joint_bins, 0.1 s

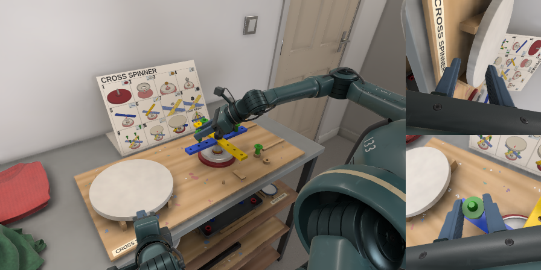R joints 94 14 -98 89 -122 40 48, 570 116 143, 55 56 -61, 71 -70 -1, 29. L joints -47 49 38 128 -112 31 81, 402 401 68, 88 -21 -44, 42 -10 90, 38. Torso joints 334. Base. Camera 2 531 588, 67 -51 -54, -59 -81 3

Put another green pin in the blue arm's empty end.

125 127 127 127 125 127 129 0 128 128 128 128 128 128 128 89 128 128 128 128
